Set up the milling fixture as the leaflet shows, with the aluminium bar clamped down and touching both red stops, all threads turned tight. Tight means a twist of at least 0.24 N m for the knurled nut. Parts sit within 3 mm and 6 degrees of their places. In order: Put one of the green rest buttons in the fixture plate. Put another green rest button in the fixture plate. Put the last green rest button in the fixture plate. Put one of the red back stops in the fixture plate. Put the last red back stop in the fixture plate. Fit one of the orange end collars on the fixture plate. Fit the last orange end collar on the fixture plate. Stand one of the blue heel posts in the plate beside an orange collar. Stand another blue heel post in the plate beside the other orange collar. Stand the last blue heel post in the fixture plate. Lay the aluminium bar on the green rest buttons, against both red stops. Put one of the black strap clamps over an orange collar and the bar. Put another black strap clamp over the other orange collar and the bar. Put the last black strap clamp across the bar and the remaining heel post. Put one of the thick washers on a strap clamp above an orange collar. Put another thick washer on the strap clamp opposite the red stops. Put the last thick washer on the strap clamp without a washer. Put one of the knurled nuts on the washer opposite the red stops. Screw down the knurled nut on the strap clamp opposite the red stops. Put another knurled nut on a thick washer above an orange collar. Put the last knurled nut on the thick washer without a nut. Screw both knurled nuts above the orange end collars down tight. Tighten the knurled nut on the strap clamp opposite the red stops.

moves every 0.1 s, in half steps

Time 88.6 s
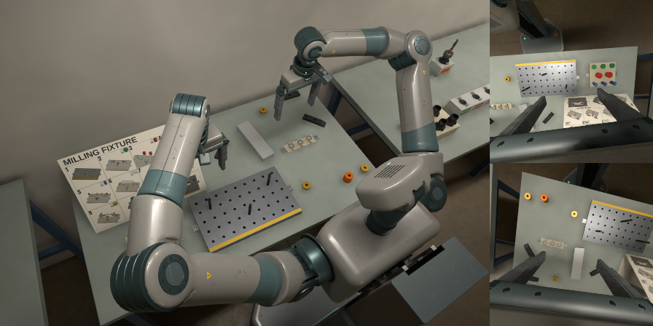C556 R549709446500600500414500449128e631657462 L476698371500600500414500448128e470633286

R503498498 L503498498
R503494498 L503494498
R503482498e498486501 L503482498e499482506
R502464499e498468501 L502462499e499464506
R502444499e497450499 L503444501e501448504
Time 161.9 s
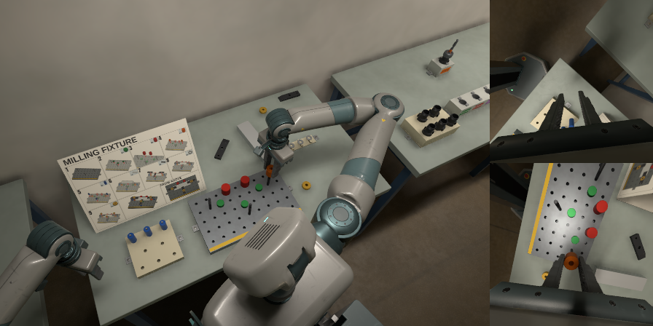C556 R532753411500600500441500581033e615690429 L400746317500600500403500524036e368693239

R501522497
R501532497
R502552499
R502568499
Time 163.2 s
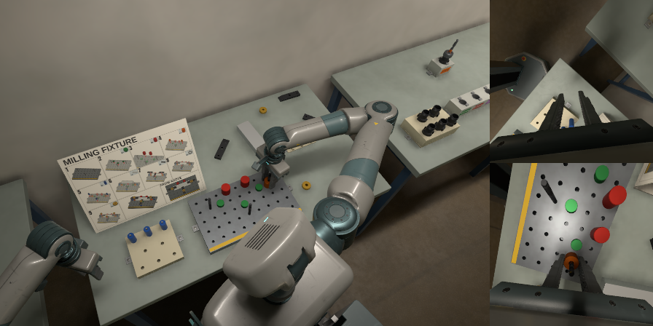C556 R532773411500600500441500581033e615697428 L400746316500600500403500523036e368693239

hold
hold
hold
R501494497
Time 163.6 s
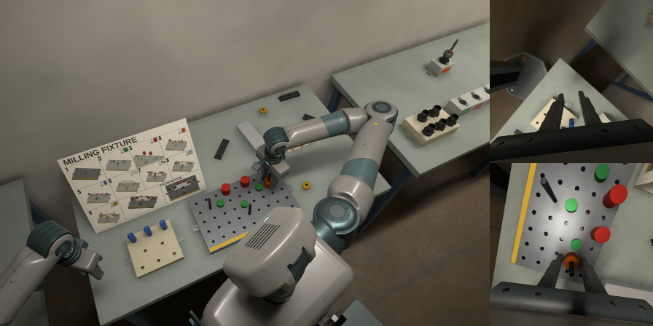C556 R532774411500600500441500581043e615697428 L400746317500600500403500524036e368693239

R501482497
R501462497
R500428500
R500394500e498458504
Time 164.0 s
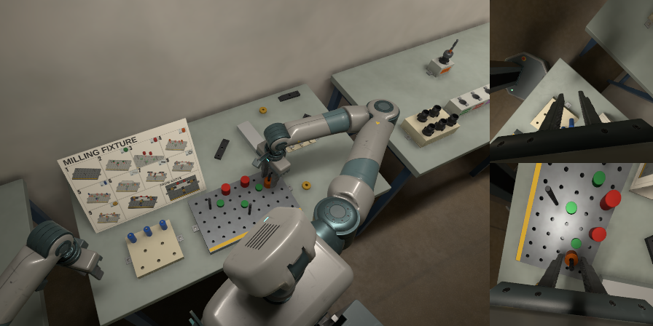C556 R532767411500600500441500581043e615696428 L400746317500600500403500524036e368693239

R498362501
R495344503
R486338514
R472340526500500500503
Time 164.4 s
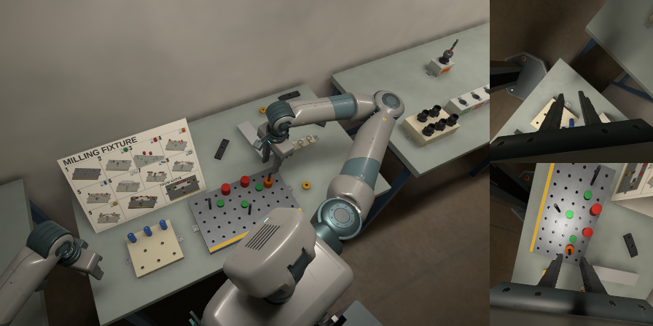C556 R531742413499600500441500581043e614687429 L400746316500600500403500523036e368693239

R450352548
R431368566e414448533
R410398585e392452536
R391428597e385462536
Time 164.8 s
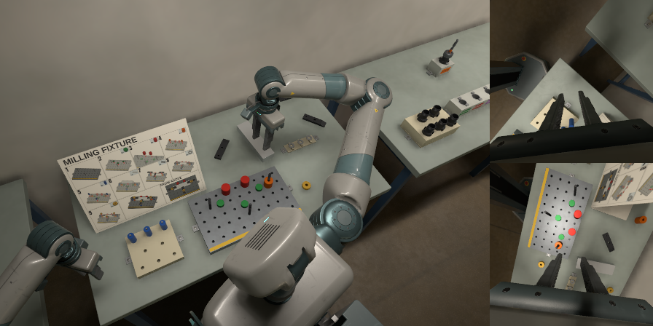C556 R519722424499600499441500581046e603679434 L400746317500600500403500523036e368693239

R378460601e375466533
R369482602502500499503e374464527
R363494597e366470522
R357498591e360478517
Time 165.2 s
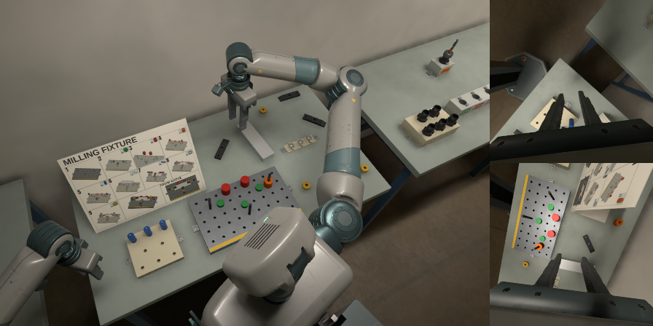C556 R501719439500600498441502581049e583673439 L400746317500600500403500524036e368693239

R350500581e351486511
R347502574e341490503
R343502564e334492493
R339504555e331490481
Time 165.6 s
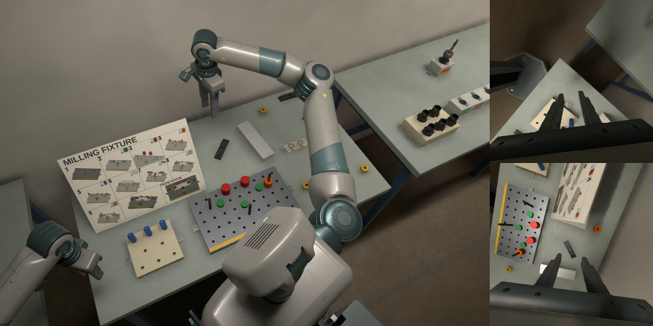C556 R474718453501600498441502581049e558671440 L400746317500600500403500523036e368693239

R336504547
R341506539
R358510532
R385516526
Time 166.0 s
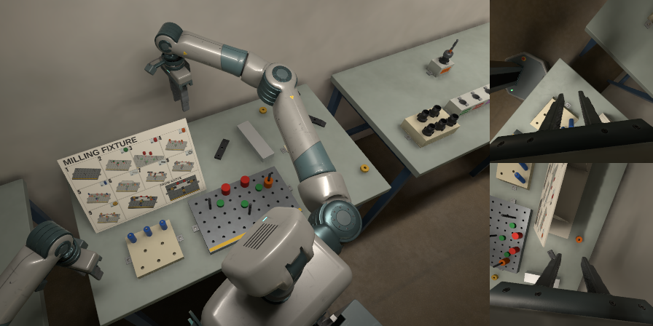C556 R449719459501600498441502581049e530669434 L399746316500600500403500523036e368693239

R425522517
R461526510
R486524504
R499518503
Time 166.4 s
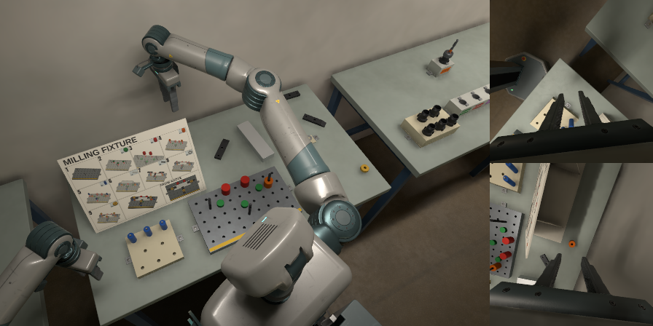C556 R441723461501600499441501581049e519671430 L400746316500600500403500524036e368693239

hold
hold
hold
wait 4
R504498499
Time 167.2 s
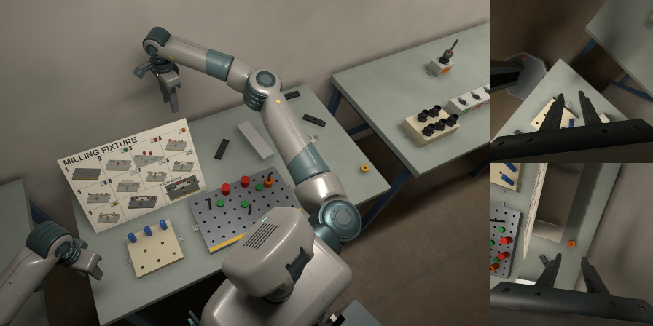C556 R441724461500600500441500581049e519671430 L400746316500600500403500523036e368693239

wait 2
R504512499
R504530499
R504564499
R503592501
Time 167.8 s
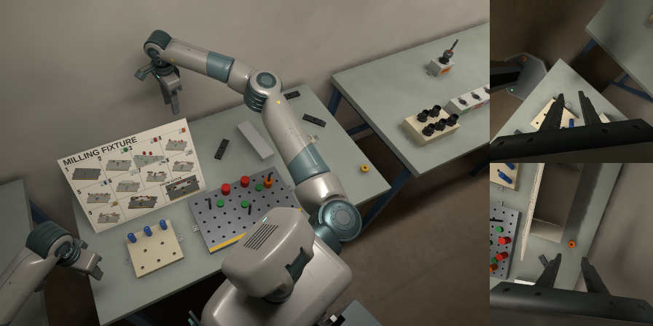C556 R441728461500600500441500581049e520674431 L400746316500600500403500523036e368693239

R502614499
R502624499
R503626498
R504626499
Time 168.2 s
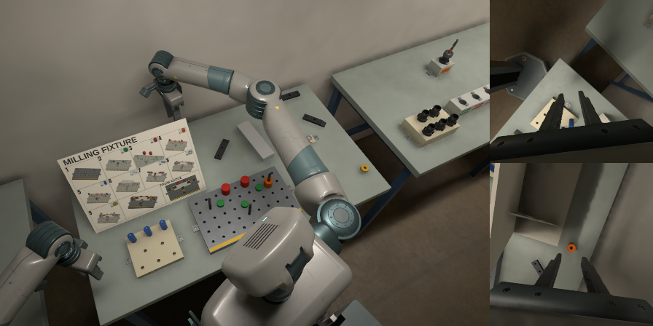C556 R441745461501600500441500581049e521684433 L400746316500600500403500523036e368693239

R503614498
R503600498
R502576499
R503552498
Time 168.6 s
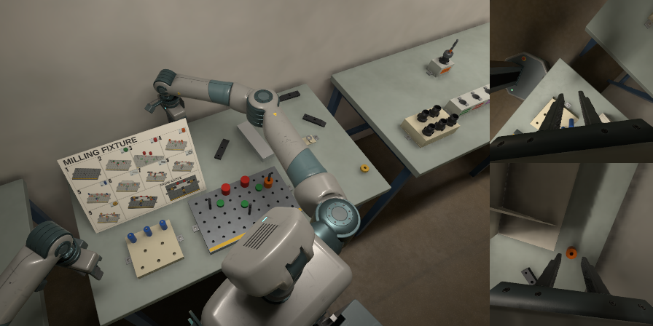C556 R441765461500600500441500581049e522693433 L400746316500600500403500524036e368693239

R502530499
R502514499
hold
hold
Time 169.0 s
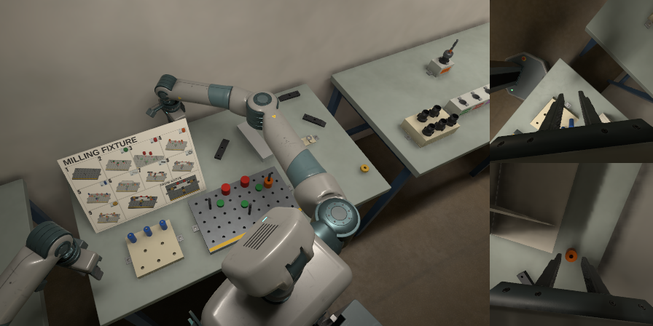C556 R441769461500600500441500581049e522696433 L400746316500600500403500524036e368693239

hold
R504498499
Re493484497
Re493470497
Re488456496
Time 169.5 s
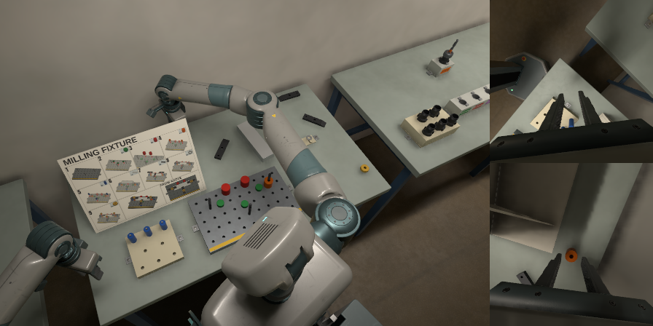C556 R441769461500600500441500581049e522694433 L400746316500600500403500523036e368693239

Re486452493 Le499498503
R502496499e482450491
Re481454489
Re479456487
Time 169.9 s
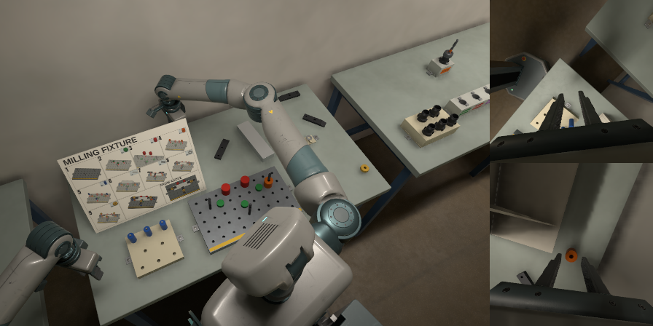C556 R441769461500600500441500581049e520685432 L400746316500600500403500524036e368693239

Re478458486
Re477458484
Re476460482
hold
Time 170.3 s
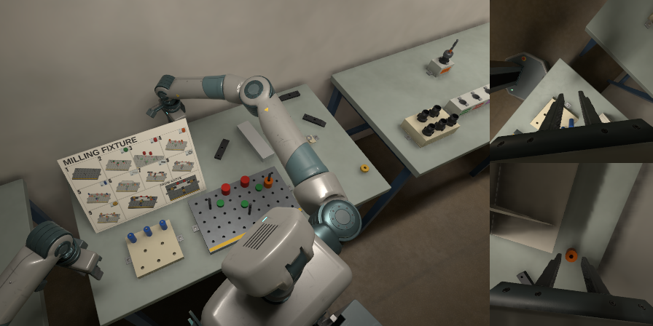C556 R441769461500600500441500581049e517677430 L400746316500600500403500523036e368693239

Re482484488
hold
hold
hold
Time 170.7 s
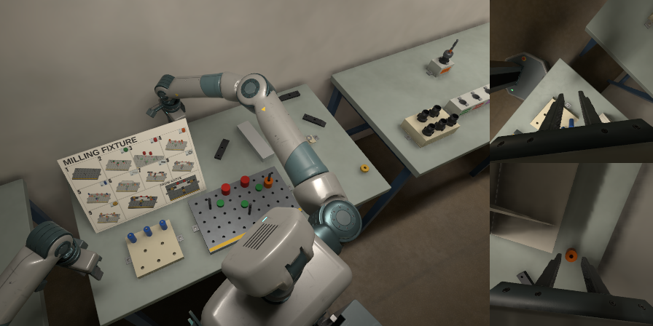C556 R441769461500600500441500581049e516674429 L400746316500600500403500524036e368693239

hold
R502510499
R501524497e496532501
R501540497e495550503
R502550499e497554502
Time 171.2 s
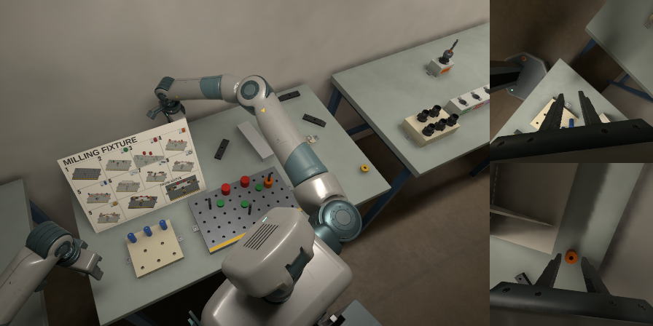C556 R441772461500600500441500581049e516678430 L400746316500600500403500523036e368693239

R503546501e492542498
R504536499
R504520499
R503510498
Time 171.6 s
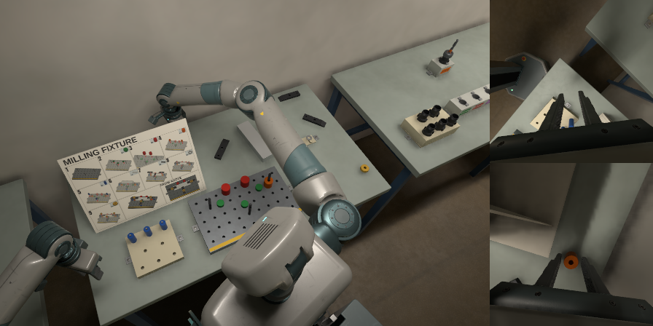C556 R441779461500600500441500581049e515682430 L400746316500600500403500523036e368693239

hold
hold
R502498499500500500460
R502498499500500500460
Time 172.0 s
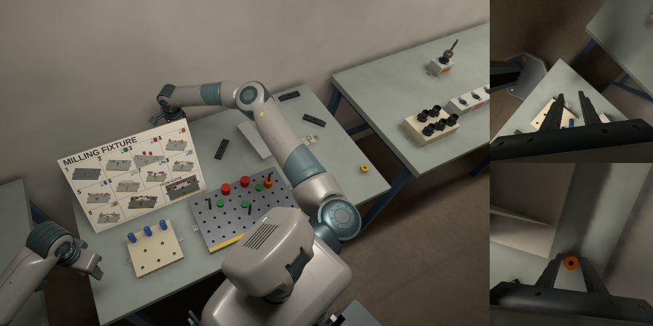C556 R441780461500600500441500581035e515683430 L400746316500600500403500523036e368693239

R502498499500500500464
hold
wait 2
R504484499
R504466499
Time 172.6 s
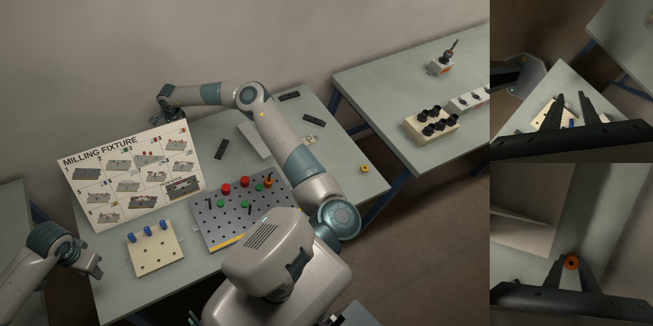C556 R441779461500600500441500581033e515683430 L400746316500600500403500523036e368693239

R504438499
R503416498
R503398498
R503388498
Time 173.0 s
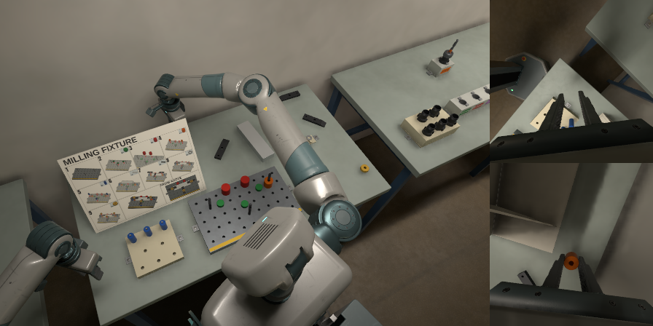C556 R441766461500600500441500581033e517676430 L400746316500600500403500524036e368693239

R504382499
R503376501
R502368499
R502360499e496438479
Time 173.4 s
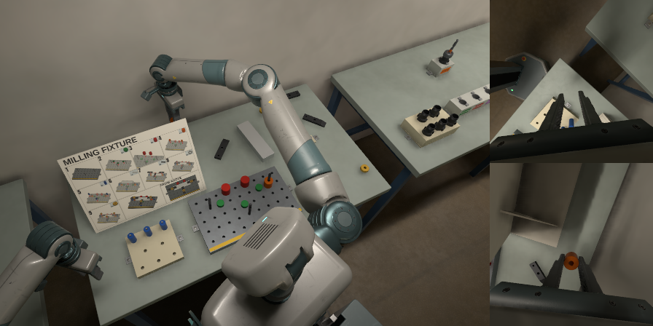C556 R441746461500600500441500581033e519666429 L400746316500600500403500523036e368693239

R503354498e493436476
R504346495e492432470
R512342485
R519344468
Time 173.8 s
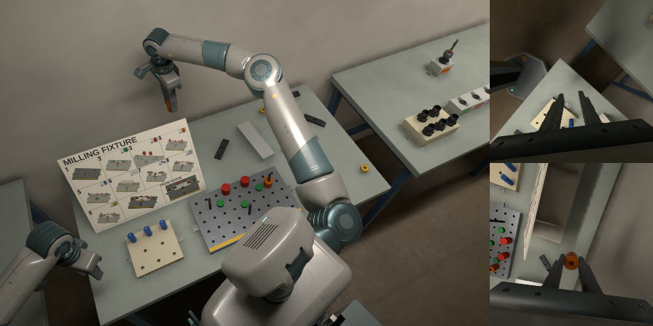C556 R441721460500600500441500581033e519654425 L399746316500600500403500523036e368693239

R534362436
R552386405
R565420377e589420493
R573450362e594428493
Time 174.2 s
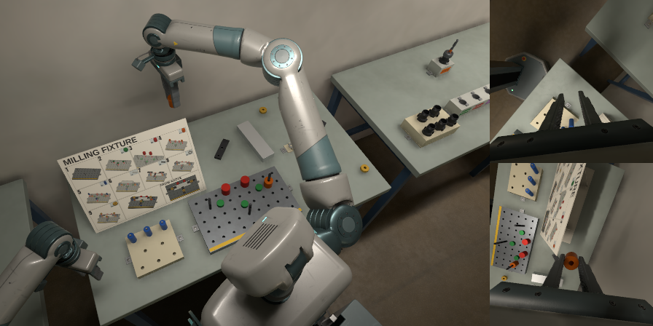C556 R447704448500600501441499581033e530640423 L399746316500600500403500524036e368693239

R578476354
R579490348497500499500
R579496348
R579502348e566462487
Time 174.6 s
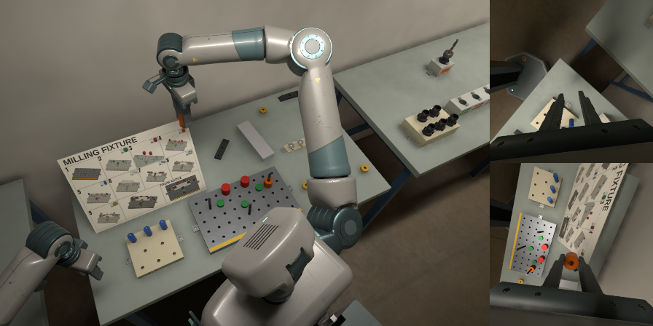C556 R460701421500600501441499580033e545630421 L400746316500600500403500523036e368693239

R579514348e552464484
R576530351e540470485
R570560364e523486494
R561592382e504502502
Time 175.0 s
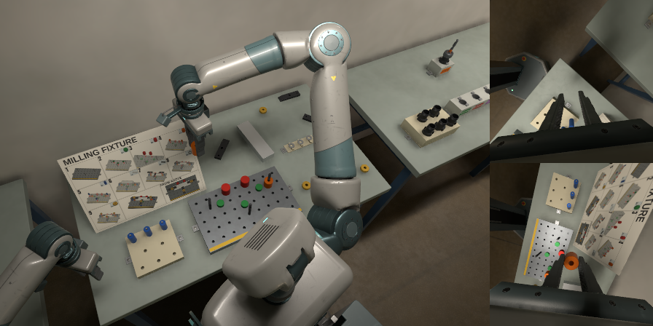C556 R471705400500600501441499580033e553624419 L400746316500600500403500523036e368693239

R549622407e482520512
R539644428e462534518
R529654449e447548526
R520654465e441556527
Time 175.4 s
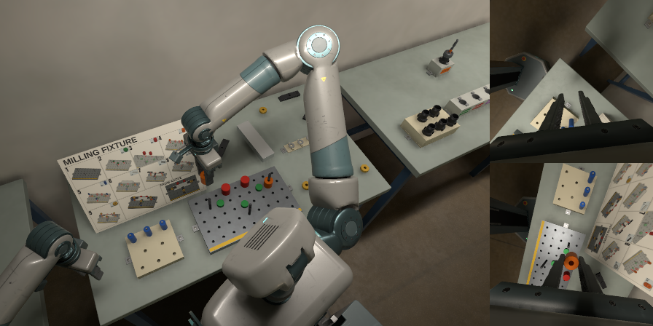C556 R477730387500600501441500581033e548628421 L399746316500600500403500523036e368693239

R513636477e443558526
R508612487e450554522
R506580494e462542516
R505554497
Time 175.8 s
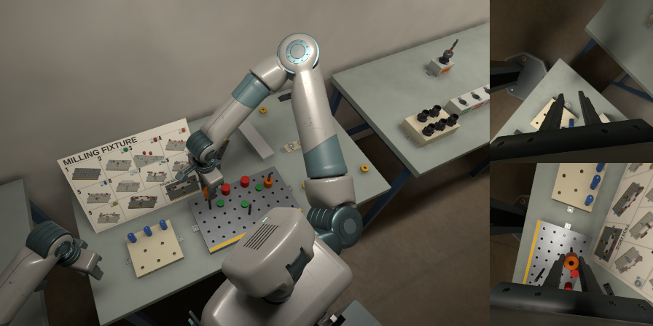C556 R478748385500600500441500581033e540636424 L399746316500600500403500524036e368693239

R503532498
hold
R503506501
hold
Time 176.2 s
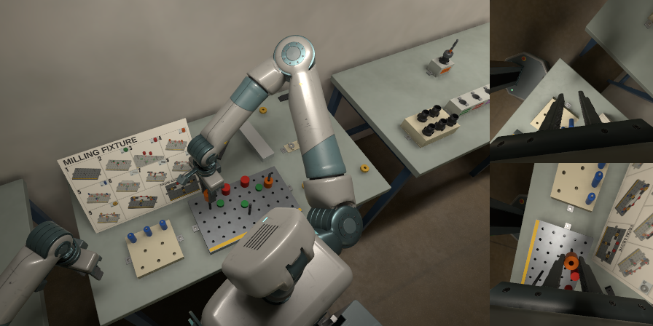C556 R478751385500600500441500581033e538639425 L400746316500600500403500524036e368693239

hold
hold
R503502498
R503508498
R503512498
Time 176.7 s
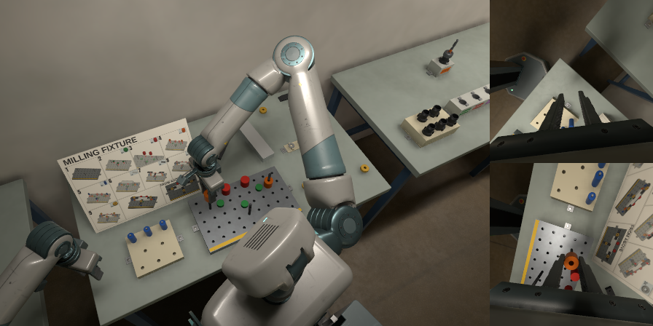C556 R478752385500600500441500581033e538639425 L400746316500600500403500523036e368693239

R503516501
R503522501
R503534501e489536517
R502552499e485564527
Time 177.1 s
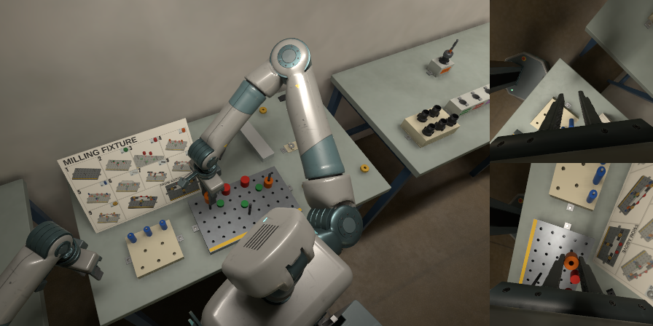C556 R478757385500600500441500581033e536642426 L400746316500600500403500523036e368693239

R502570499
R502578499
R504576499e478574522
R503560498e487570521
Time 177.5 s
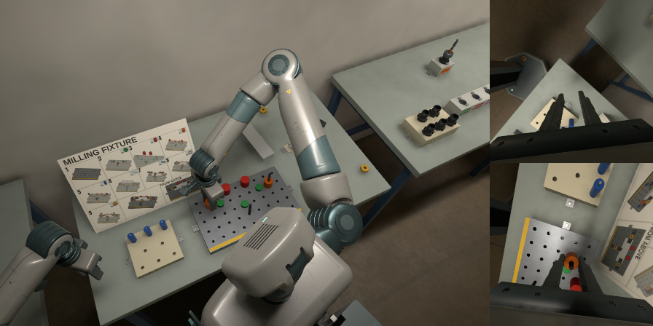C556 R478769385500600500441500581033e532653430 L399746316500600500403500524036e368693239

R503542498e496562519
R503524501
R503514501
hold
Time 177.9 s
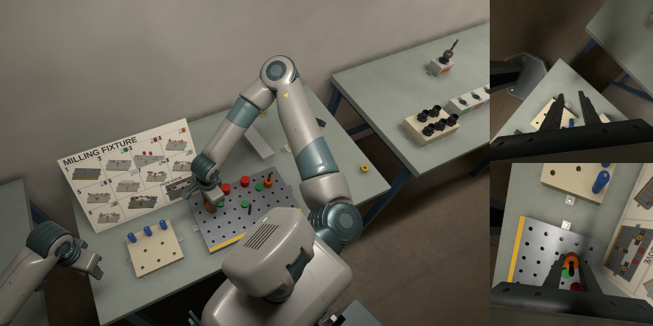C556 R478773385500600500441500581033e532661433 L400746316500600500403500524036e368693239

hold
hold
hold
R502502499500500500511
hold
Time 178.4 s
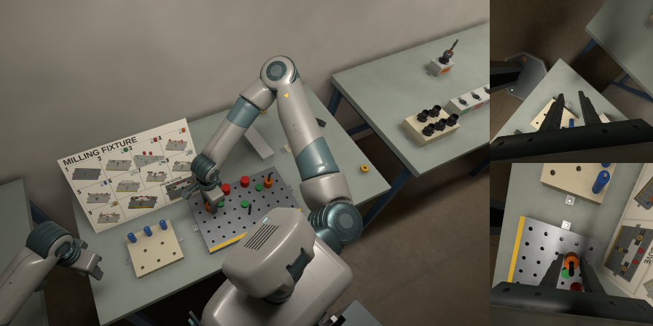C556 R478774385500600500441500581044e532661433 L400746316500600500403500523036e368693239

hold
hold
R504488499
R504474499
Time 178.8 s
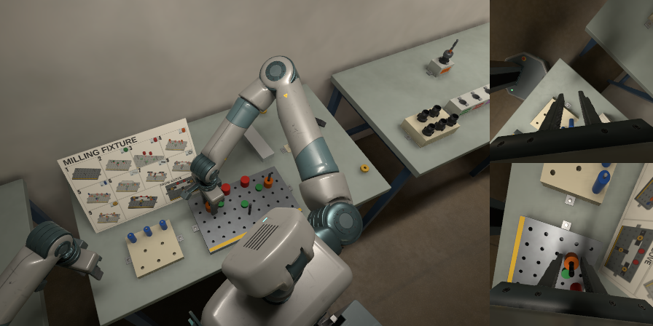C556 R478773385500600500441500581044e532661433 L400746316500600500403500524036e368693239

R503448501
R502420499
R488406493e515440483
R467416479e485444474
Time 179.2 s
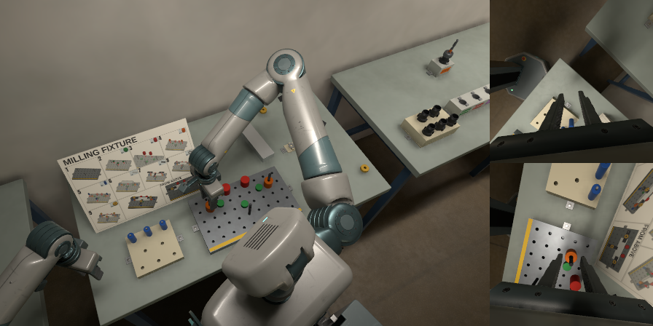C556 R477761384500600500441500581044e535654432 L400746316500600500403500523036e368693239

R432438464500500500496e442460464
R394460446e398480453
R366476433500500500497e372496441
R352486423e358508432
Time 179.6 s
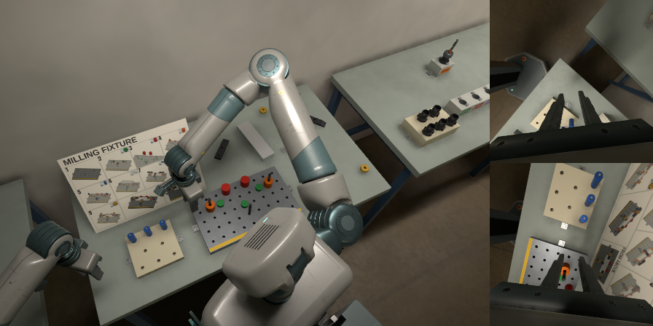C556 R460755376500600500441500581037e522649424 L399746316500600500403500523036e368693239

R350496420e359520426
R351502422e362530419
R363510428e378536423
R381520438e397542432
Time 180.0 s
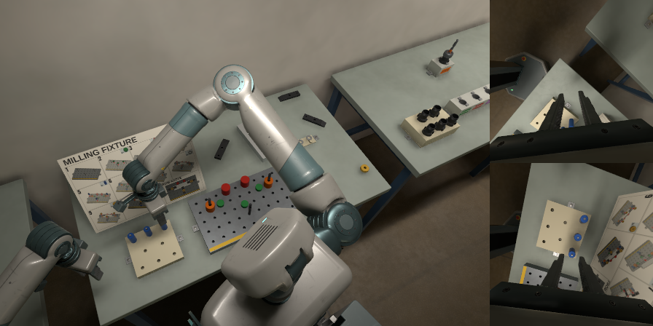C556 R436755364501600500441501581037e500652412 L399746316500600500403500524036e368693239

R415528456e425540449
R452534475
R479530490
R496520498
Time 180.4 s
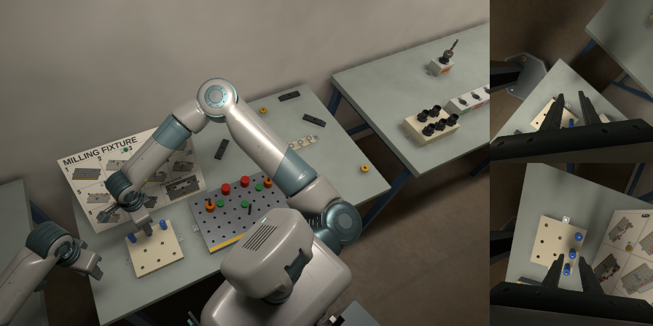C556 R427760359501600500441500581037e490658405 L399746316500600500403500524036e368693239

R500510500
hold
hold
hold
